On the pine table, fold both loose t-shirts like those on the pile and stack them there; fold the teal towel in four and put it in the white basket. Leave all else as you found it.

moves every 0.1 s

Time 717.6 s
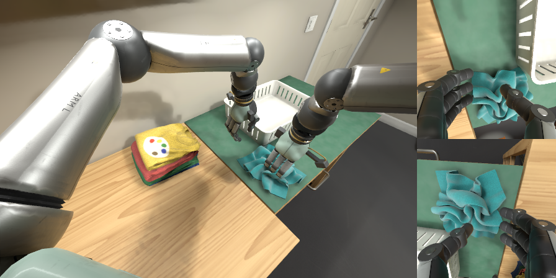C546 R558617338496599516429509430041t500470645i523528647m500528647r477528647e606515277 L533616374513599508591485538041t500530645i523471647m500471647r477472647e460528331 E516545

R505511480496489498500i500501500m500501500r500501500 L494512481497498504500m500499500r500499500
R505511481496489498500t500498500i500502500m500502500r500502500 L495511483497498504500t500502500m500498500r500498500
R505510482496490498500t500499500i500501500m500501500r500501500 L495511484497498504500m500499500
R504510483497491498500t500498500i500502500m500502500r500502500 L496510483497498503500i500499500m500499500
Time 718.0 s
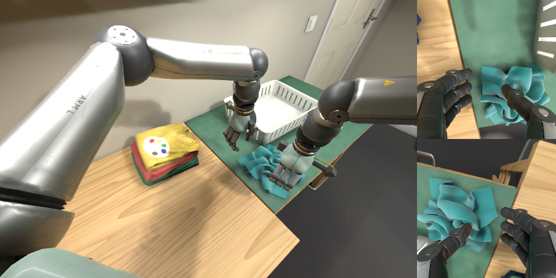C546 R560622331497599510440506420044t500469645i523530647m500530647r477530647e608516276 L531620367508600504591491541044t500532645i523470647m500470647r477470647e461529331 E516545

R503508485497492498500m500501500 L496508485498498503500m500499500r500499500
R501504490498495498500 L497504491
R500501496 L498501497
hold
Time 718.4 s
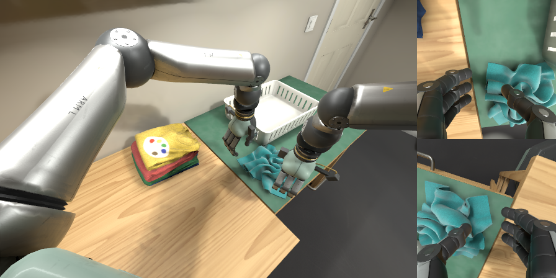C546 R561624327499600507447506416046t500467645i523531647m500531647r477531647e609516276 L530623364505600503590495543045t500532645i523470647m500469647r477469647e461530332 E516545

hold
hold
hold
L500500500
R499500500
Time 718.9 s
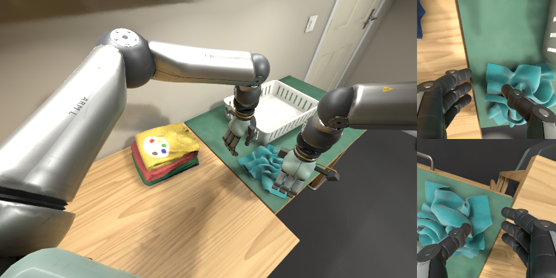C546 R561624327499600507447505416046t500467645i523531647m500531647r477531647e609516276 L530623364505600503590494543045t500532645i523470647m500469647r477469647e462531332 E516545

hold
R500499500
hold
hold
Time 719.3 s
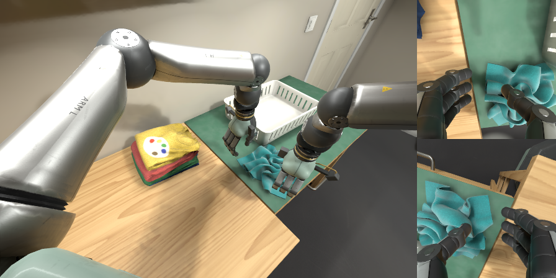C546 R561624328499600507447505416046t500467645i523531647m500531647r477531647e608517276 L530623364505600503590494543045t500532645i523470647m500469647r477469647e462531331 E516545

E492503
E469510
E441519
E422525
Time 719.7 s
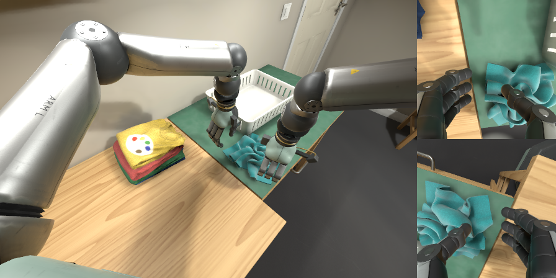C548 R546623337498600507460505409046t500467645i523531647m500531647r477531647e600516292 L509622368504600503583494556045t500532645i523470647m500469647r477469647e447530325 E507548

E424524
E447517
hold
hold
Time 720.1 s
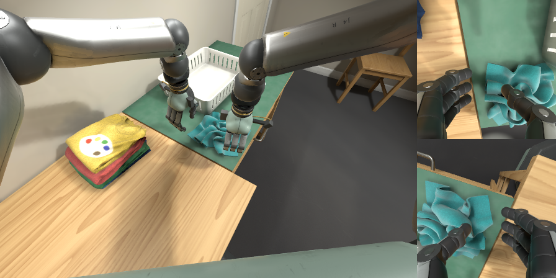C553 R520622346496600506481505402046t500467645i523531647m500531647r477531647e583514315 L478621368504600504568494573045t500532645i523470647m500469647r477469647e426528312 E494552

hold
hold
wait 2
R500506498499499500500 L501506499499501500500
R500512497498497499500 L503513498498501501500
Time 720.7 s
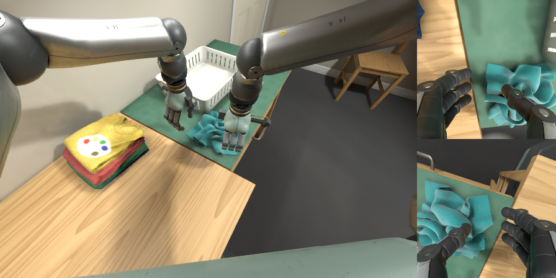C553 R520623346496600506483505402046t500467645i523531647m500531647r477531647e583515316 L477622368504600504568495573045t500532645i523470647m500469647r477469647e427529313 E494552

R500516497498496498500e489506506 L504518498498502502500
R500517497498496498500e489508507 L504520498498503502500
R501519497497496498500e493517509 L503520498499502502500
R500520497497496498500e495523510 L503522498499502501500
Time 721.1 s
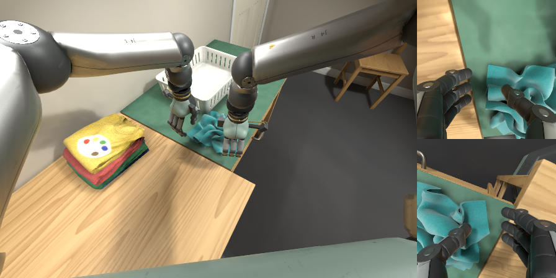C553 R520630345498600502488502401046t500467645i523531647m500531647r477531647e579519319 L479629367501600501570499571045t500532645i523470647m500469647r477469647e432534314 E494552

R500520498 L501522498
R500520499 L500520498
R500518499 L499518499500500501500
R500515499 L499515499
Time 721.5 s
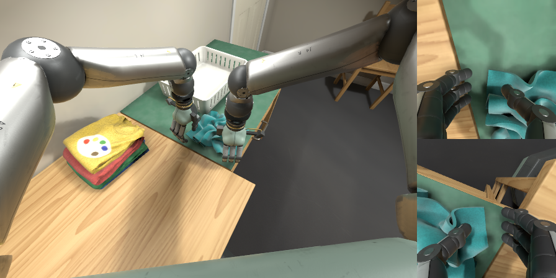C553 R520640344500600500491500400046t500467645i523531647m500531647r477531647e578526321 L479640367500600499571501571045t500532645i523470647m500469647r477469647e434540315 E494552

R500509499 L500508499
L500502499
hold
hold
hold
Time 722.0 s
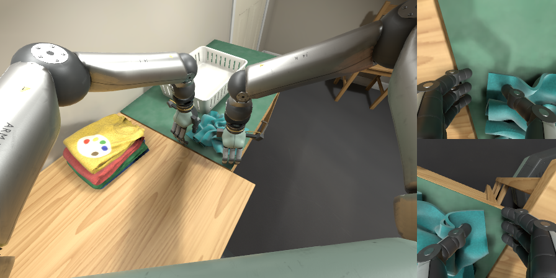C553 R520642344500600500491500400046t500467645i523531647m500531647r477531647e578528322 L479642367500600500571501570045t500532645i523470647m500469647r477469647e435541315 E494552

R499500499 L499500499500500499500
R499501499500500499500t500500499 L499502498
R499502499 L499503498
R499503499 L500502499
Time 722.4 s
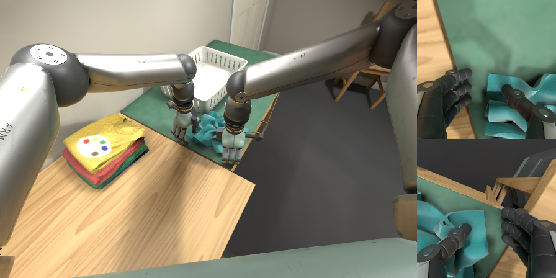C553 R520643344501600500491500400046t500467645i523531647m500531647r477531647e577528322 L479643367500600500571500570046t500532645i523470647m500469647r477469647e434542315 E494552

R500503499 L500503499
Rt500501500i500498500m500498500r500498500 Lt500498500i500502500m500502500r500502500
R500502500i500499500m500499500r500499500 L500502499t500497500m500501500
R500502501t500504500i500497499m500497499r500497499 L501502500t500494498i500504499m500503499r500503499
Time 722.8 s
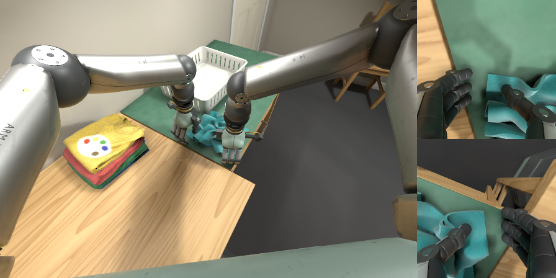C553 R520643345500600501491501400044t500468644i523530647m500530647r477531647e577529323 L480643368501600500571499571043t500531645i523471647m500470647r477470647e434542316 E494552

R500502502t500509499i500495499m500495499r500494499 L501502500t500497500i500503500m500503500r500503500
R500502502i500495499 L501502500t500499500i500501500m500501500r500501500
R500502501t500510498i500494499m500494499r500494499 L501501500t500496500i500502500m500502500r500502500
R500502500t500498502i500500501m500500501r500500501 L501501500t500499501i500503500m500502500r500502500
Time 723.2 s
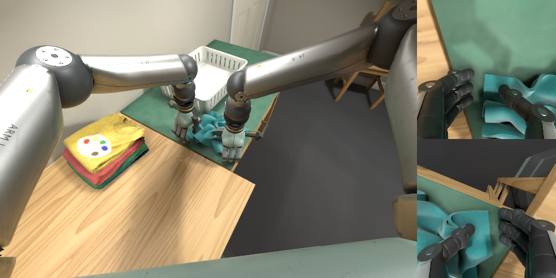C553 R520643346501600501491501400034t500474643i523525646m500525646r477525646e577529323 L480644368501600500571499570037t500527644i523473647m500472646r477472646e436542315 E494552

R500501500t500497502i500498501m500498501r500498501 L501502500t500497501i500505500m500504500r500505500
R500501500i500497501m500497501r500497501 L501501500t500497501i500505500m500504500
R500502502i500495500r500495500 L502501501t500497501i500505500m500504500r500505500
R500502503i500495500m500495500r500495500 L502502501t500496501i500505500m500504500r500505500
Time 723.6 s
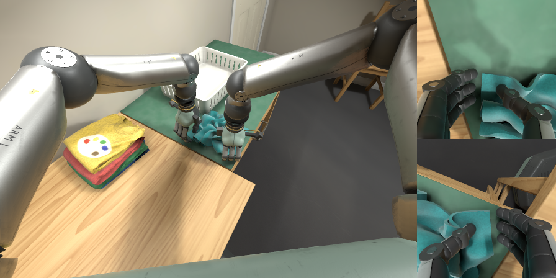C553 R520643347501600501491501400031t500475644i523523647m500523647r477523647e577529323 L481643369501600500571499570030t500524644i523478647m500476646r477477646e437543316 E494552

R500502503i500495500m500495500r500495500 L502502501t500496500i500505500m500504500r500505500
R500502503i500495500m500495500r500495500 Lt500496500i500505500m500505500r500505500
R500502503i500495500m500495500r500495500 L501502500t500496501i500505500r500505500
R500502504i500495500m500495500r500495500 L501502500i500505500m500505500r500505500
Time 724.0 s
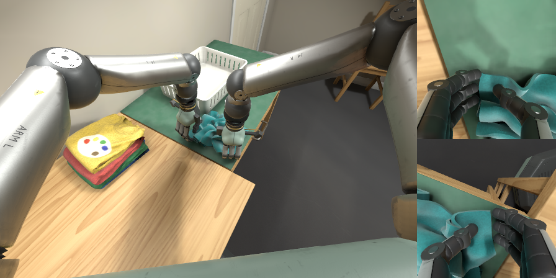C553 R520643348501600500491500400021t500478643i523517647m500517647r477517647e576529323 L482644370501600500571499571019t500518644i523484647m500481646r477483647e439543316 E494552

R500501504i500495500m500495500r500495500 L501502500t500497501i500505500m500504500r500505500
R500502504t500492502i500495500m500495500r500495500 L501503500t500496500i500505500m500504500r500505500
R500502504i500494500m500495500r500494500 L502503500t500496500i500505500m500504500r500505500
R500502504i500494500m500495500r500494500 L502503500t500496500i500505500m500504500r500505500
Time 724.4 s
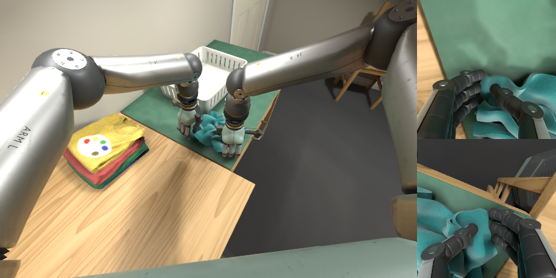C553 R520643349500600500491500400017t500477643i523511647m500512647r477514647e576529323 L483644371501600500571499570011t500514644i523489647m500485646r477488647e441543316 E494552

Ri500494500m500495500 Lt500496501i500506500m500505500r500506500
R501502503i500494500m500494500r500493499 Li500506500m500505500r500506500
Ri500494500m500494500r500492499 L500503498500500500500t500501501i500506500m500506500r500506500
Ri500494499m500494499r500493499 L499503498i500506499m500507499r500507499
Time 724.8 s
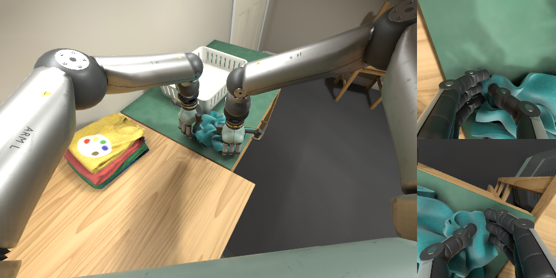C553 R520643350500600500491500400013t500476644i523506647m500507647r477510647e576529323 L483643372501600500571499570007t500511645i523495647m500487647r477491648e441543316 E494552

Rm500494499r500494499 Lt500502500m500508499r500507499
Rr500494500 L500503499m500508499r500507499
Ri500498500r500495500 L500502499t500497499m500504498r500503498
Rt500500501i500499499m500499499r500499499 Lt500492497i500503498m500506497r500504497
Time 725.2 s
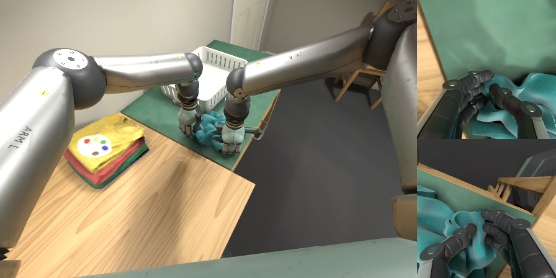C553 R520643350500600500491500400007t500476643i523501646m500501647r477503647e576529323 L483643371501600500571499570006t500513645i523499646m500490648r477497647e441543316 E494552

Rt500506499i500496498m500497498r500497498 Lt500487495i500505498m500508496r500506497
Rt500510498i500494497m500494497r500495497 Lt500487494i500506497m500509496r500506497
Rt500510498 Lt500488495i500504498
Rt500509498i500496499
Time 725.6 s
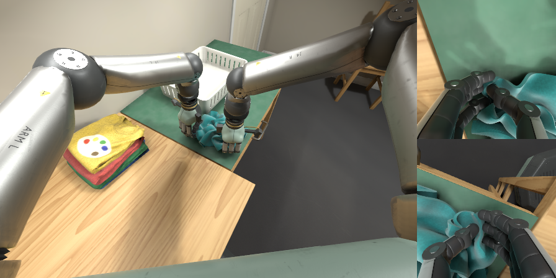C553 R520643350500600501491501400003t500480643i523497644m500501646r477500645e576529323 L483643371501600500571499570003t500509643i523503644m500489647r477501645e441543316 E494552

Ri500497499m500493497r500498499 Lr500502499
Rr500498499
R500501497t500509497m500492497 L499501499
R501496497500501500500 L499495499
R501490497501502501500 L499489498501499499500
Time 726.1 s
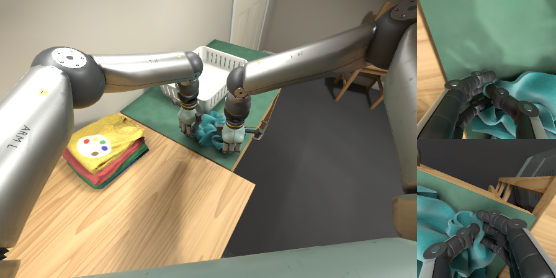C553 R521642350500600501490501401002t500481643i523494644m500501647r477497644e576529322 L483642371501600500571499570001t500507643i523504644m500489647r477502644e441543315 E494552

R501485498501503501500r500498500 L498486498501499498500
R500483497502504501500 L498484498501499498500
R501484496502504501500 L497484498501498498500
R502484497502504501500 L497483499501498498500
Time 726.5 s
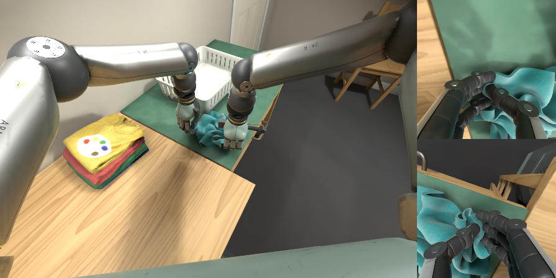C553 R521636349499600503485503401002t500481643i523494644m500501647r477497644e580525320 L483636371503600502569496572001t500507643i523504644m500489647r477503644e436539315 E494552

R502484495502505501500 L496484499500498498500
R503483493502506501500 L496483498500497497500
R504483492502506500500 L494482498501497497500
R504482491502506500500 L493482498501497497500
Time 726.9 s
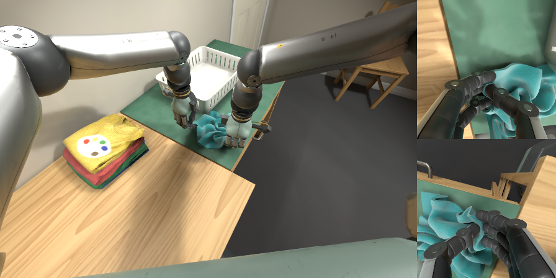C553 R523628346498600507476506403002t500481643i523494644m500501647r477497644e585522318 L481628371508600503566493575001t500507643i523504644m500489647r477503644e430535314 E494552

R504481490503507501500 L492482498500497497500
R506481489503507501500 L492481497500497497500
R506481489502506501500e510488491 L493481497500497497500
R505481489502506501500 L493482497500497498500
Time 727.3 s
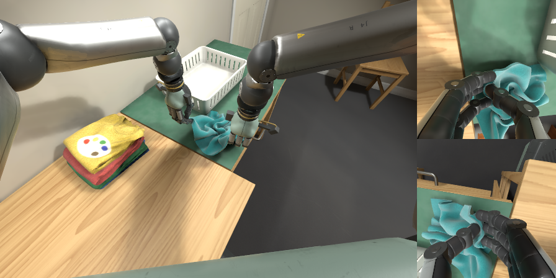C553 R525620342497599511466510406002t500481643i523494643m500501647r477497644e590517314 L478620370512599503562490578001t500507643i523504644m500489647r477503644e423531312 E494552

R504481489502505501500 L493481498501497498500
R504482489502504501500 L493481497501498497500
R504483489502504500500 L492482497500498497500
R503483489502504500500 L493483497500498498500
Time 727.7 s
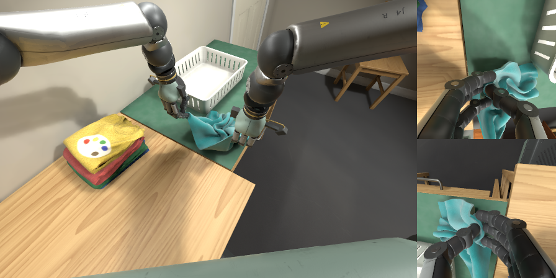C553 R527612338497599515460513409002t500481643i523494643m500501647r477496644e595513310 L475612370515599505559487580001t500507643i523504644m500489647r477503644e417527310 E494552

R503483490502504501500 L493484497500499498500
R503484490502503501500 L494484496500499498500
R503484490502503500500r500499499 L494484497501498498500e493489494
R503485491502503500500 L494485497501498498500e495486494
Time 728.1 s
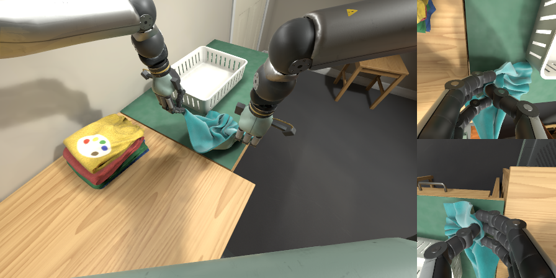C553 R529605334497598518455515412002t500481643i523494643m500501647r477496644e598509306 L472605369518598506557485581001t500507643i523505644m500489647r477503644e413523308 E494552

R503486491502503500500 L494486497500499498500e496489495
R503487491501503500500 L495487497500499498500
R503487492501503501500 L494488497500499498500
R502489493501503501500 L495488497
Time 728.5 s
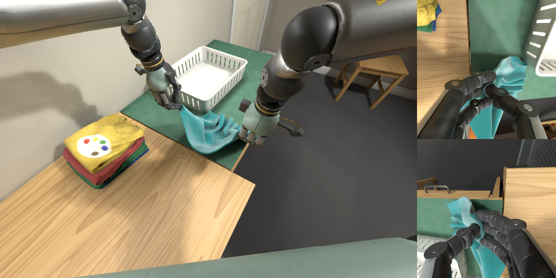C553 R530600331496598521451516414002t500482643i523494643m500501647r477496644e601507302 L470600368521598506555483582001t500507643i523505644m500489647r477503644e410520305 E494552

R501493495 L497492498500499499500
hold
R500499499
hold
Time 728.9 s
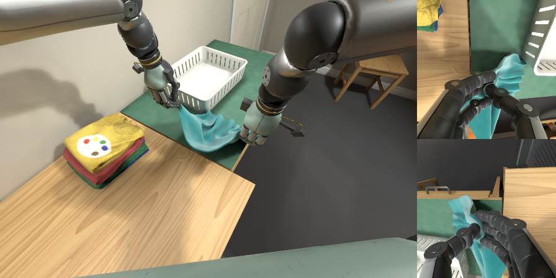C553 R530599330497598521450516415002t500482643i523494643m500501647r477496644e601506301 L470599368521598506554483582001t500507643i523505644m500489647r477503644e409519304 E494552

hold
R499499499501500500500
L500499499501500500500
hold
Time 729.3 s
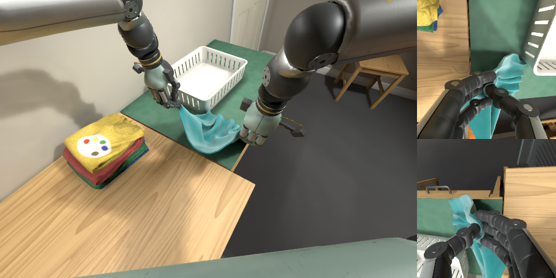C553 R530599330496598521450517415002t500482643i523494643m500501647r477496644e601506301 L470599368521598507554483582001t500507643i523505644m500489647r477503644e409519304 E494552

hold
hold
hold
L499499498
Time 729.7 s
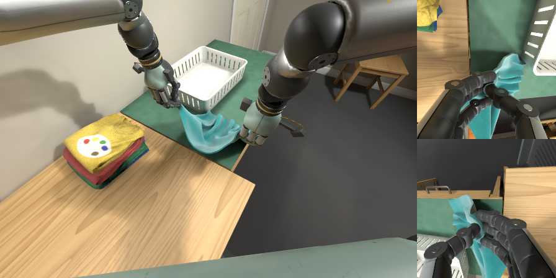C553 R530599330496598521450517415002t500482643i523494643m500501647r477496644e601506301 L470599368521598507554483582001t500507643i523505644m500489647r477503644e409519304 E494552

R500499498
hold
R500499499
L500499499
R500498499 L500498499
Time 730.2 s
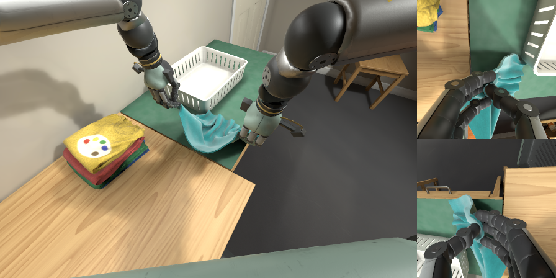C553 R530599330496598521450517415002t500482643i523494643m500501647r477496644e601506301 L470599368521598507554483582001t500507643i523505644m500489647r477503644e408519304 E494552

R502493499501499500500e501495495 L498493498500499499500
R503487499502498500500 L496487498501498498500
R504483498503498500500 L495483497502498498500
R504482498503498500500 L494482497501498498500
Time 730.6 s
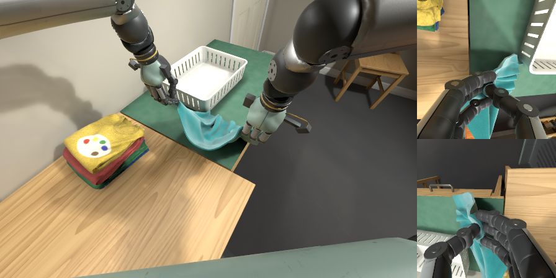C553 R532594330496597524452519414002t500482643i523494643m500501647r477496644e603503298 L468594368523597509552480583001t500507643i523505644m500489647r477503644e406517302 E494552

R505482499503498500500 L495482498501497498500
R505482500503498500500 L495482498501497498500
R505481499503498500500 L494481497501497497500
R506479498503498500500e507490484 L494480497502497497500
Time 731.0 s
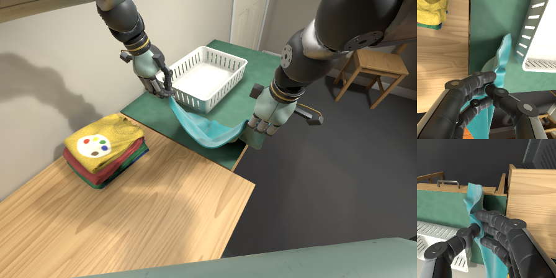C553 R534587330495596528455523414002t500482643i523494643m500501647r477496644e607502293 L466587367526596511548478585001t500507643i523505644m500489647r477503644e402515300 E494552

R506478499503497500500e507486480 L494478497502497497500
R506478499503497500500e507490482 L494477496502497497500e494488490
R506478499504497500500e509495485 L493478496502497497500e494485488
R507477500504497500500e510498487 L493477497502497497500e493488489
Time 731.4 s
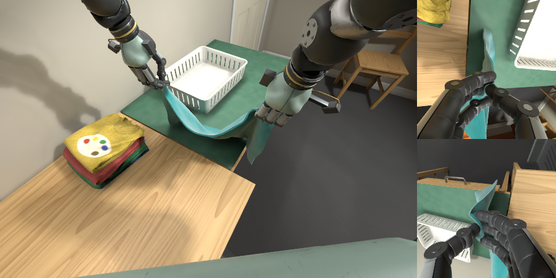C553 R537577331493594532458527413002t500482643i523494643m500501647r477496644e611497285 L464577367529594515543473586001t500507643i523505643m500489647r477503644e398510295 E494552

R507477501504497500500e510498487 L494477496502497497500
R507478501504496500500 L494478495502496497500
R507478501504495500500 L494478494502496497500
R507478502504496500500 L494478494503497497500
